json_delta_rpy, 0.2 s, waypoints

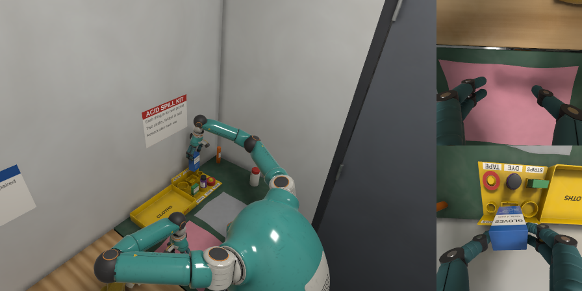R 640 -295 218, 17 2 -98, -10 99 1, 51, tips 0 -34 145, 12 34 147, -12 34 147. L 323 160 55, -2 1 -100, 100 -2 -2, 76, tips 0 47 145, 12 -46 146, -12 -46 146. Base. Camera -213 652 1117, 49 -68 -55, -80 -60 3

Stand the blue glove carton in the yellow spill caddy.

{"right": {"position": {"x": 16.6, "y": 4.6, "z": -37.0}, "rotation": {"roll": -0.1, "pitch": -0.7, "yaw": -5.5}, "grip": 0.29, "thumb": {"thumb_x": 0.0, "thumb_y": 9.7, "thumb_z": -1.7}, "index": {"index_x": 0.0, "index_y": -7.7, "index_z": -1.0}, "middle": {"middle_x": 0.0, "middle_y": -7.7, "middle_z": -1.0}}, "left": {"position": {"x": -0.1, "y": -0.2, "z": 0.0}, "thumb": {"thumb_x": 0.0, "thumb_y": 0.1, "thumb_z": -0.1}, "index": {"index_x": 0.0, "index_y": 0.5, "index_z": 0.3}, "middle": {"middle_x": 0.0, "middle_y": 0.5, "middle_z": 0.3}}}
